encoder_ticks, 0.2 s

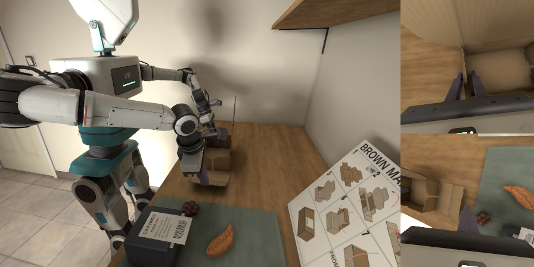R joints 108 58 -121 99 -70 55 32, 501 -245 98, 14 34 -93, 3 -94 -34, 0. L joints 80 41 -96 111 57 -74 -106, 505 159 40, 37 0 -93, -2 -100 -1, 28. Torso joints 392. Base. Camera 581 -743 493, -17 90 -41, 98 18 -1
3274,2704,677,3174,1255,2676,2408,0,2961,2519,953,3306,2698,1205,842,28,392,0,0,2048

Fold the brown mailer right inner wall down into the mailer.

3236,2695,674,3162,1247,2644,2399,0,2959,2525,953,3311,2693,1209,845,21,392,0,0,2048
